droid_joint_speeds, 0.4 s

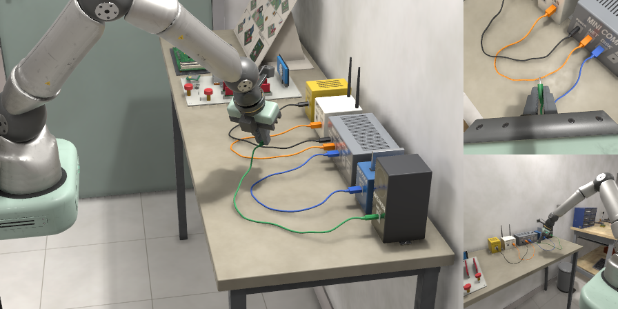R joints 40 37 47 111 -8 25 -49, 579 49 90, 29 37 -88, 79 -62 0, 9. Torso joints 531. Base. Camera 269 -1555 893, 13 88 -46, 99 -15 -2

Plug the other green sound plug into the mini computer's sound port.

[-0.55, 0.02, -0.80, -0.43, 0.10, -0.16, 0.91, 1.00, 0.000, 0.000, 0.000, 0.000]
